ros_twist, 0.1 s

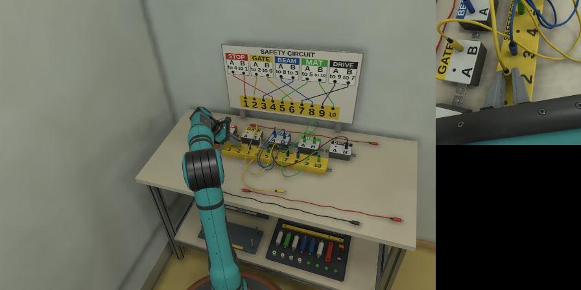R 679 177 70, 23 -64 -73, -94 -34 0, 12. Base. Camera -440 -353 1150, 66 38 -66, 39 -91 -14

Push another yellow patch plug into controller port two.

twist: {linear: {x: 0.002, y: -0.003, z: -0.005}, angular: {x: 0.00, y: 0.00, z: 0.00}}
gripper: {position: 0.000}
cmd_vel: {linear: {x: 0.000, y: 0.000}, angular: {z: 0.00}}
